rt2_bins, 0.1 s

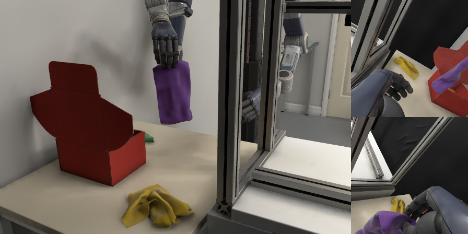R 515 -14 328, 15 14 -98, 72 66 21, 4, tips 15 40 122, 21 58 124, 4 59 124, -13 55 122, -28 57 110. L 374 124 159, 40 -84 -38, -90 -43 0, 50, tips 15 -14 124, 21 -79 125, 4 -79 125, -13 -80 122, -28 -81 110. Base. Camera 1452 559 549, -81 -49 -34, -51 86 -3

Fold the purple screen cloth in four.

0 129 128 127 128 126 117 253 128 128 128 128 128 128 128 128 128 128 128 128 128 128 128 128 128 128 128 128 128 122 128 128 128 128 128 128 128 128 128 128 128 128 128 128 128 128 128 128
